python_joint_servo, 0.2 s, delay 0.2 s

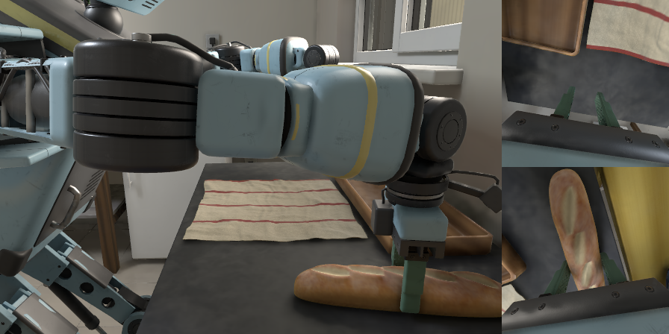R joints 125 45 -101 76 -85 81 -141, 609 -338 23, 0 1 -100, -15 -99 -1, 55. L joints 130 40 -96 83 96 -90 -47, 594 255 97, 0 0 -100, -100 0 0, 38. Torso joints 334. Base. Camera 423 -772 309, -1 96 -27, 100 1 -2
right.servo_j([2.181, 0.791, -1.765, 1.330, -1.490, 1.419, -2.458])
right.gripper.move(0.055)
left.servo_j([2.269, 0.696, -1.668, 1.452, 1.675, -1.575, -0.824])
left.gripper.move(0.038)
torso.move(0.334)
base.move(0.000, 0.000, 0.000)

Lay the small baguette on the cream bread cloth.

right.servo_j([2.232, 0.795, -1.742, 1.354, -1.473, 1.483, -2.421])
right.gripper.move(0.053)
